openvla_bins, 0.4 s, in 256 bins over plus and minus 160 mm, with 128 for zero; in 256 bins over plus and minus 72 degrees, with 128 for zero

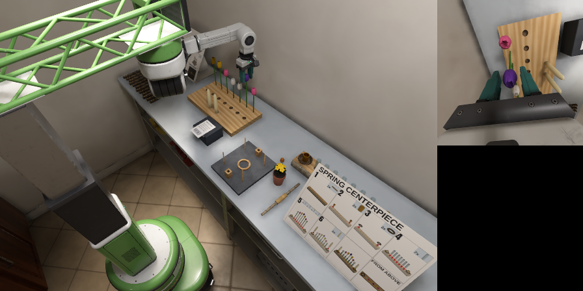R 145 -354 1371, 8 64 77, -79 51 -34, 42. Base. Camera 1057, -8 -65 -76

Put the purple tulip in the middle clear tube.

128 128 128 128 128 128 66 128 128 128
